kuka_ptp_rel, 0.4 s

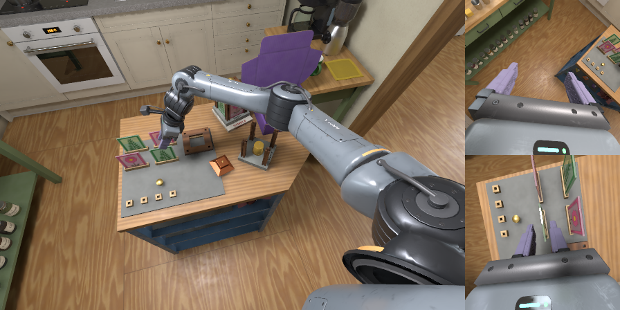R joints 65 37 -64 58 -64 -4 -130, 676 -264 152, 32 38 -87, 76 -65 0, 30. L joints 28 115 -2 134 -61 9 -47, 430 400 488, 64 -4 -77, -8 -100 -2, 94. Torso joints 706. Base. Head -54 59. Camera 200 -55 804, 30 -42 -86, -81 -59 0

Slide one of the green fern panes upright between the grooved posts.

R: PTP_REL {A1 -0.18, A2 -1.94, A3 -0.90, A4 -3.13, A5 1.46, A6 0.44, A7 -1.39}
